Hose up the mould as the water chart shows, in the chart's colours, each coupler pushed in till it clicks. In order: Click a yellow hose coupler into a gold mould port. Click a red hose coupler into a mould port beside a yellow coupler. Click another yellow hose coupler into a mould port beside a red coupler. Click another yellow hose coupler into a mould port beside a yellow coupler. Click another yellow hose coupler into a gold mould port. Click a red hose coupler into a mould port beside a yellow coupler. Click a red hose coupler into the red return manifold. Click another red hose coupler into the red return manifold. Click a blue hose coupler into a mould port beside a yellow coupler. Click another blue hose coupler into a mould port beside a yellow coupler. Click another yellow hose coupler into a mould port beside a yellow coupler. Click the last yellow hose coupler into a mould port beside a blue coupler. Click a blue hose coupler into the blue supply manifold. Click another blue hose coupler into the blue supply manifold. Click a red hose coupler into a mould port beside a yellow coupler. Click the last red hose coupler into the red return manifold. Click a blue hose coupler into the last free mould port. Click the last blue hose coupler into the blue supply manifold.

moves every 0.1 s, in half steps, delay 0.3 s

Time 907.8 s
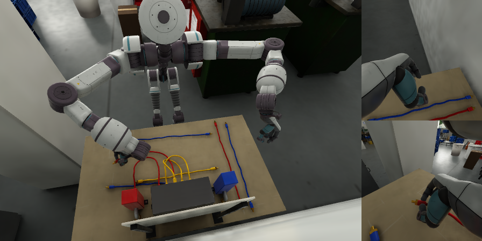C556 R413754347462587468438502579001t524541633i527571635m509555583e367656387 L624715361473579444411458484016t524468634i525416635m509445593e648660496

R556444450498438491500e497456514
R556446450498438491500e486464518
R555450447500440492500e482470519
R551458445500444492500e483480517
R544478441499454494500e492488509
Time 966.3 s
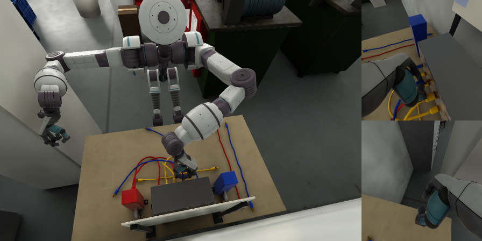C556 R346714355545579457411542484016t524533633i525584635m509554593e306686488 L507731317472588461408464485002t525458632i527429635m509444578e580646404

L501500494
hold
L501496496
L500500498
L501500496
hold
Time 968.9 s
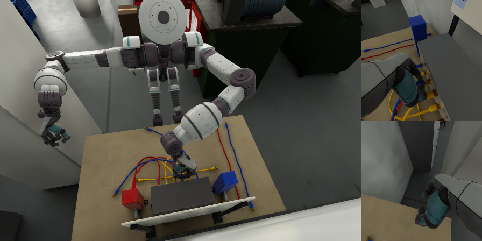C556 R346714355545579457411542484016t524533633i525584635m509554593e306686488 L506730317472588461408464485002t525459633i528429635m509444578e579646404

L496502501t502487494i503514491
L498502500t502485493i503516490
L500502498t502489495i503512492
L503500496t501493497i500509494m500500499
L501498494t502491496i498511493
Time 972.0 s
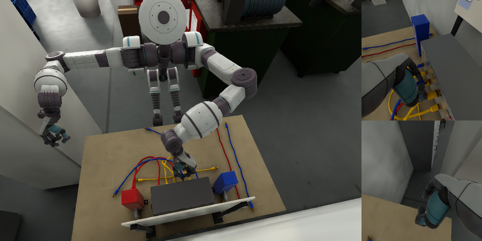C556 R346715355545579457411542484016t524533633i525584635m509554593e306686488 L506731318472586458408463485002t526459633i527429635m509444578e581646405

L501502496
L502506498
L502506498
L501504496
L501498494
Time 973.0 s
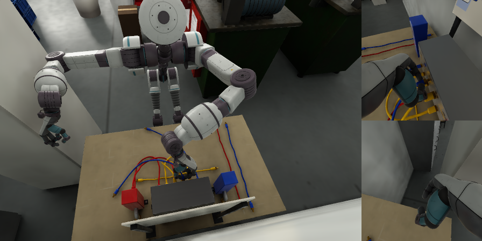C556 R346714355545579457411542484016t524533633i525584635m509554593e306686488 L507731316472586457408463485002t525459633i527429635m509444578e580646404

Lt503482491i504519488
L501500494
L502500488
L503500482
L504500478
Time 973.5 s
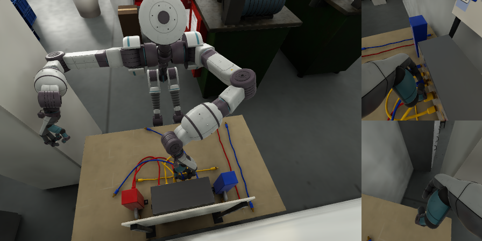C556 R346714355545579457411542484016t524533633i525584635m509554593e306686488 L507731315472586457408463484002t525458633i527429635m509444579e580646404

L503500476
L503498474
L501496474
L503498474
L503502476
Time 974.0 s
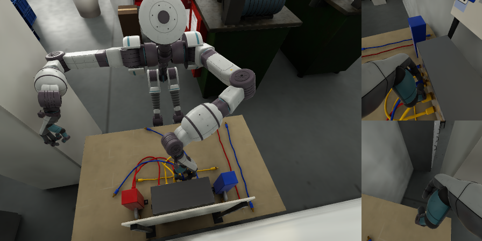C556 R346714355545579457411542484016t524533633i525584635m509554593e306686488 L507731314472586457408463484001t523458632i527429635m509444579e579647404

L503506476
L503510476
L504510476
L504508476
L504504476
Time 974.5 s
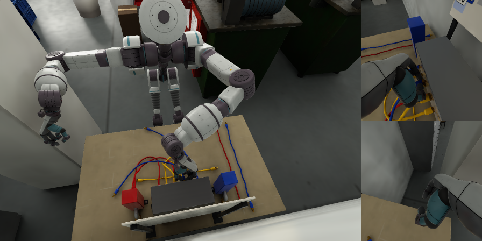C556 R346714356545579457411542483016t524533633i525584635m509554593e306686488 L508730313473586457409463484001t522457632i527428636m509444579e578647403

L503502476
L501502482
L501504486
L500504492
L499504494
L499504494
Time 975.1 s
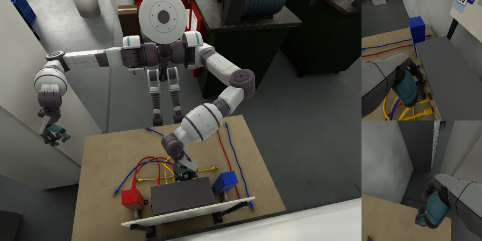C556 R346714356545579457411542484016t524533633i525584635m509554593e306686488 L508730313473586456409463484001t522458632i527428636m509444579e579647403

L499504494
hold
hold
L500502498500500500500
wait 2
Lt504482491i504518488
L500500500
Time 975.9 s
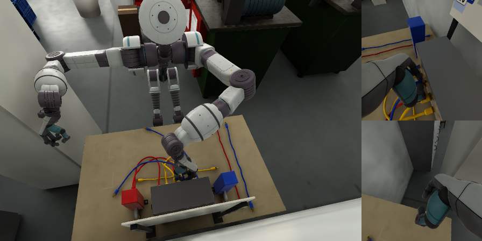C556 R346714355545579457411542484016t524533633i525584635m509554593e306686488 L508730313473586456409463484001t523458632i527428636m509444579e579647404

hold
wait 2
Lt503487494i503513492
Lt501496498i501504498
Lt500501500i499500500
Li499499500
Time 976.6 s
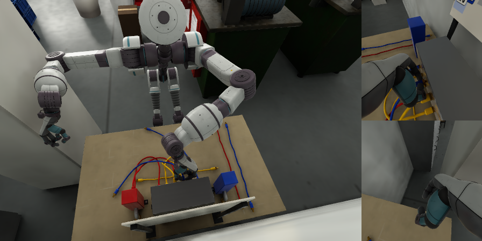C556 R346715355545579457411542484016t524533633i525584635m509554593e306686488 L508730313473586457408463484001t523458632i528428636m509444579e579647404

L500502498t500501500
Lt500501500i500499500
Lt500503500i500496500
Lt500503500
Lt500503500
Lt500501500m500501502
Lt501499501i500499500m500501507
Lt501498501m500502509
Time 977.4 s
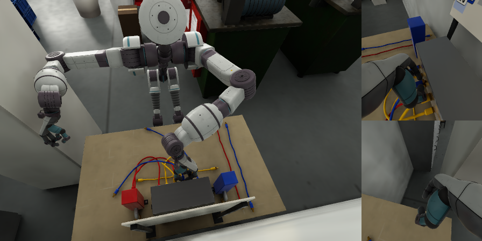C556 R346715355545579457411542484016t524533633i525584635m509554593e306686488 L508731313473586457409463484008t523462632i527424636m509444579e579647404

Lm500501509
Lm500500507
hold
hold
L500500502t501500500
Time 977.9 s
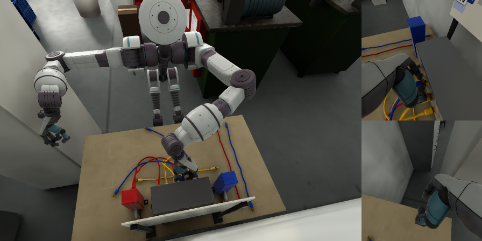C556 R346715355545579457411542484016t524533633i525584635m509554593e306686488 L508731313473586457409463484007t523462633i527423636m509446587e579647404

L499504508
L495506515
L495508526
L496506532
L496504530
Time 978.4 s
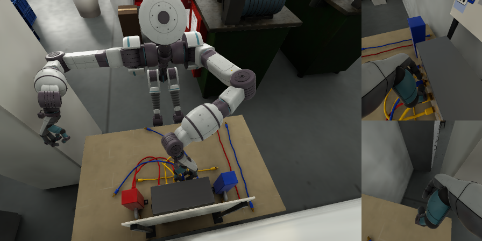C556 R346715355545579457411542484016t524533633i525584635m509554593e306686488 L508731313473586457408463484007t524462633i527422636m509446592e579647404

L497504526t499499500
hold
hold
Lm500500501
hold
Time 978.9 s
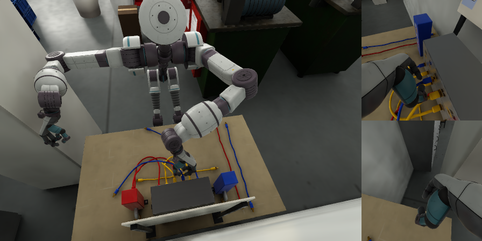C556 R346714355545579457411542484016t524533633i525584635m509554593e306686488 L506732321473586456408463484007t524462633i527422636m509446592e582647405

Lt501498500i500503500
Lt500495500i500506500
hold
L500500500t500496500i500506500
Lt501496500i501506500
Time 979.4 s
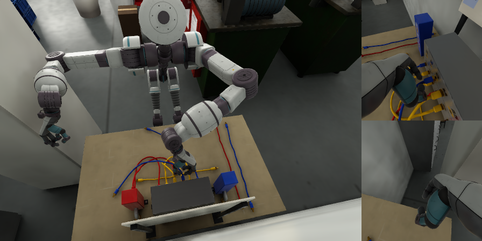C556 R346715355545579457411542484016t524533633i525584635m509554593e306686488 L506732321473586457409463484005t524460633i527424636m509446593e582647405

Li501506500
Lt501496499i501506499
Lt500499499i500502499
Lt501490495i502510494m500500498
Lt502482490i503517489m500501496
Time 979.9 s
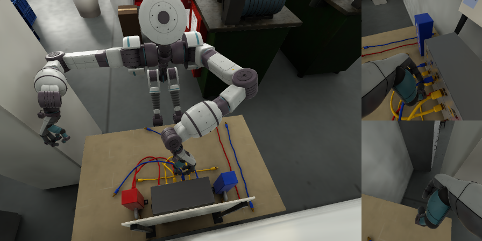C556 R346715355545579457411542484016t524533633i525584635m509554593e306686488 L506732321473586457408463484000t524457634i527431637m509446593e582647405

Lt503478488i504521486
Lm500500496
Lm500500496
Lm500500496
Lm500500496
Lm500500496
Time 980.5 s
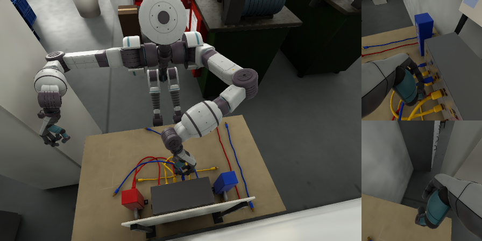C556 R346715355545579457411542484016t524533633i525584635m509554593e306686488 L506732321473586457409463484000t524455633i529434635m509446588e582647405

Lm500500496
Lm500500497
Lm500499498
Lm500499498
Lm500498498
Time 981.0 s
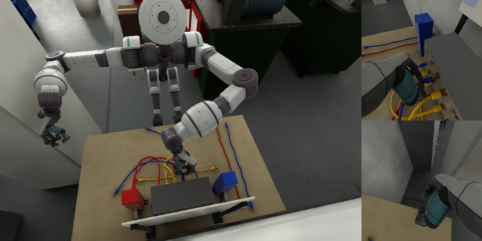C556 R346715355545579457411542484016t524533633i525584635m509554593e306686488 L506732321473586457409463484000t524455633i528434635m509446582e582647405

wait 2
L497498493
L496496487
L497496481
L503498476
L505500472
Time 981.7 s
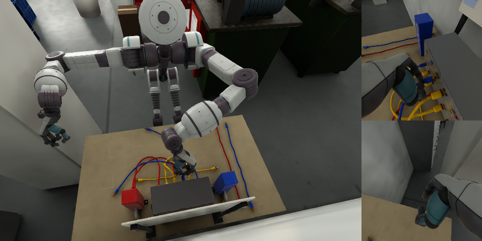C556 R346714355545579457411542484016t524533633i525584635m509554593e306686488 L506732321473586457409463484000t524455633i528434635m509444578e582647405

L508502469
hold
hold
hold
L507506473
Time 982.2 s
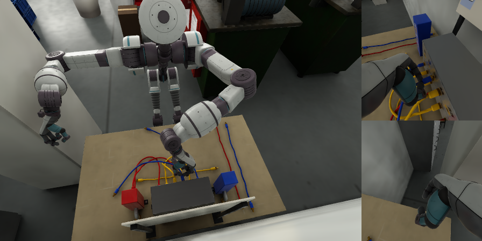C556 R346714356545579457411542483016t524533633i525584635m509554593e306686488 L505731320473586456408463484000t524455633i528434635m509444578e580647404

L508508471
L507508473
hold
L504504478
hold
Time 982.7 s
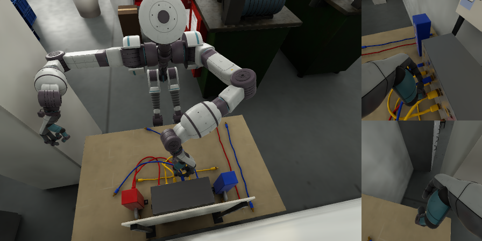C556 R346714356545578457411542483016t524533633i525584635m509554593e306686488 L506732319473585455408463485000t524455632i528434635m509444578e580648404

L504504480
L503504486
L501504496
L500504502
L499504504
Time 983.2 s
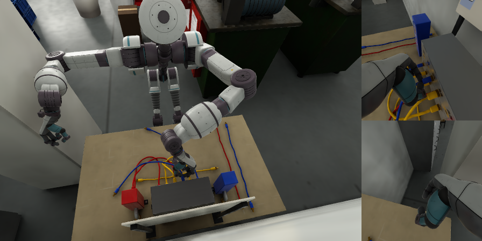C556 R346714356545579457411542483016t524533633i525584635m509554593e306686488 L506732318473585456409463485000t524454632i528434635m509444578e581648404

Li503519488
L498504500
hold
hold
hold
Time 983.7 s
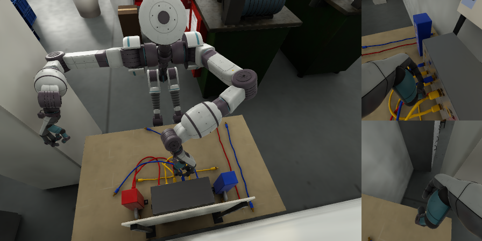C556 R346714355545579457411542484016t524533633i525584635m509554593e306686488 L506732320473586456409463484000t524455632i528434635m509444578e581647404

Lt502488494i502511493m500501503
Lt501502499i499495498m500502509
Lt500512502i497484500m500501508
Lt500514503i495483501m500501510
Lt500512502i497487501m500500507
Lt500504500i499496500
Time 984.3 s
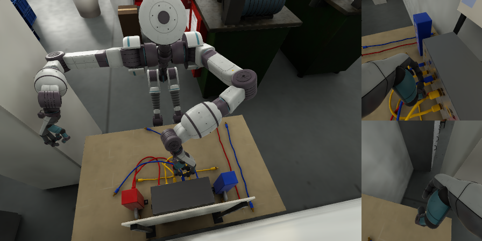C556 R346714355545579457411542484016t524533633i525584635m509554593e306686488 L506733320472586456409463484000t524456632i529430634m509446584e581648404

Lt500500499
hold
hold
hold
hold
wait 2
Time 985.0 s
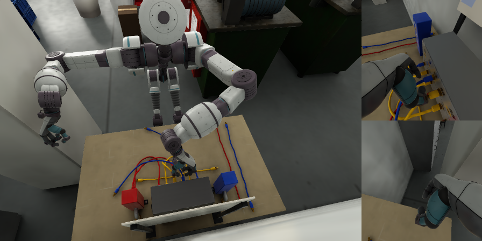C556 R346715355545579457411542484016t524533633i525584635m509554593e306686488 L506733320473586457409463484016t524467633i526416635m509446593e581648404

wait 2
R502500500
R515500499500498500500 L502494502
R533502496500494502500 L505488507
R560502493499486504500 L507476516e508478510
R585504492499480506500 L507468526
R610504488499474506500e502478447 L513458537
R627506487497472506500e504476438 L522458547
R635504485497470507500e506470426 L544460545
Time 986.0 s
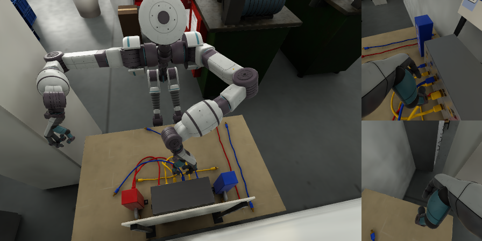C556 R355715354546579460411540478016t524533633i525584635m509554593e306685486 L507730322473586456408463484016t524467633i526416635m509446593e582646405

R635506487497470507500 L566468539500500502500
R635506487497470507500 L597482525
R635504487497468506500 L616492510498498502500
R637504485495468505500 L628498502e583506567
R635506485495470505500 L628498500498498502500e580508570
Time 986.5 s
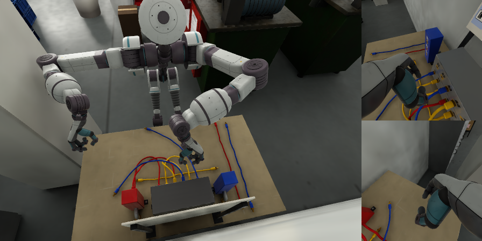C556 R388717351549582470417534455016t524533633i525584635m509554593e308677469 L517720332472585456409462485016t524467633i526416635m509446593e593639414

R633506487495470505500 L628494500e574508571
R633506487495470505500e548456395 L630496502496498501500e570512572
R635506487493470505500e557456395 L630496502e565512573
R635504485493470505500e565460394 L630496502496498501500
R635506487493468503500e570468399 L628496502
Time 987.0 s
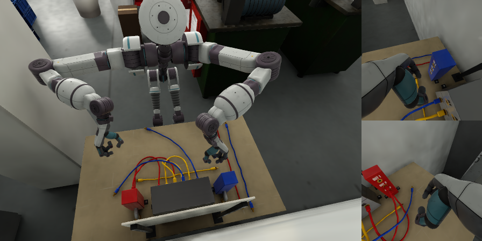C556 R422718348551584481431527433016t524533633i525584635m509554593e315667443 L550719332472584454409461484016t524467633i526416635m509446593e615641431

R633506485493470503500e578470401 L628498500496498501500
R633504485491470502500e581472405 L626492500
R635508487493470503500 L628498502498496502500
R635504485491470502500 L628494500496496501500
R635506485491470502500e593486420 L630500500
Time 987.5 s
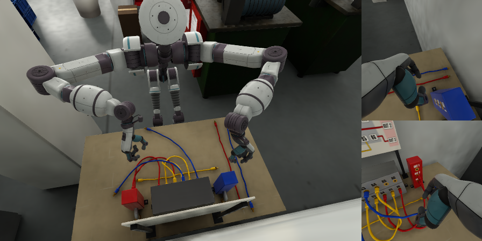C556 R457720345551585489450519416016t524533633i525584635m509554593e333657416 L583717332472582450410460485016t524467633i526416635m509446593e630645450

R635506485492470500500e597488427 L628498500496498499500e527516552
R633508485492470500500e598494433 L628496502496498499500e522514545
R631516486492470500500e597504437 L628494502494498501500e519514540
R627530485492472500500e601514442 L626496502
R625542485490472498500e598524447 L614494499496498499500e510510520
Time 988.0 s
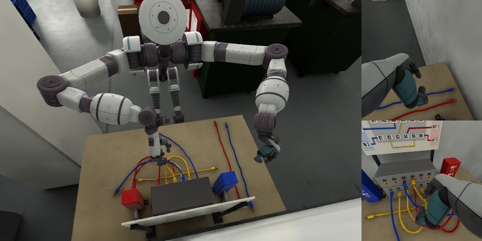C556 R492722342550586498474513404016t524533633i525584635m509554593e357652394 L616716332472581448410459484016t524467633i526416635m509446593e638651464

R621554486492474499500e597534451 L598496500496498499500
R617560486492474499500e596540457 L569496499e506510511
R612568487492474499500e595548463 L544502502498498500500e503508505
R604568487493476497500e589552470 L521496498
R588570488493480497500e575552478
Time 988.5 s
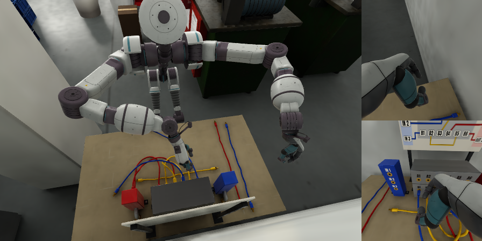C556 R525731340549587505499506400016t524533633i525584635m509554593e383655379 L646715332472579445411458484016t524467633i526416635m509446593e642654472

R563568490494486497500e558554485
R540560491496492497500e538548491
R517546495e519538495
R505528497e504524499
R498516498e498516500
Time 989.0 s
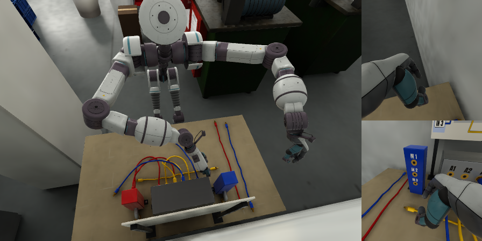C556 R548749338548587510518501402016t524533633i525584635m509554593e405667372 L650715332472579445411458484016t524467633i526416635m509446593e642655473

Re500506500
R498500500
hold
R500502500
R506506501
